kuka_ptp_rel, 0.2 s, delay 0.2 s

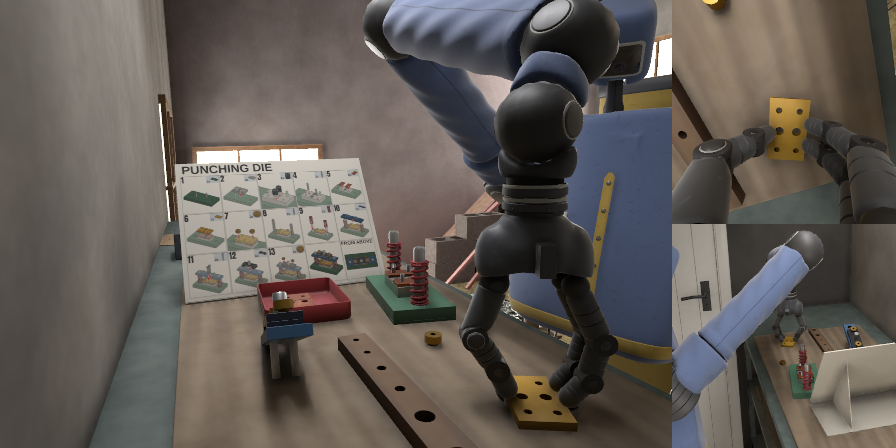R joints 125 -10 -109 88 -65 35 44, 642 314 40, 0 1 -100, -84 54 0, 36, tips 0 -23 178, 15 36 179, -15 35 179. Torso joints 457. Camera 1019 638 281, -43 -89 -15, -90 44 -3

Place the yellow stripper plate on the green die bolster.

GRIP(14.9)
SET_thumb({thumb_x 0.0, thumb_y 19.1, thumb_z -10.3})
SET_index({index_x 0.0, index_y -16.5, index_z -5.4})
SET_middle({middle_x 0.0, middle_y -17.1, middle_z -5.4})
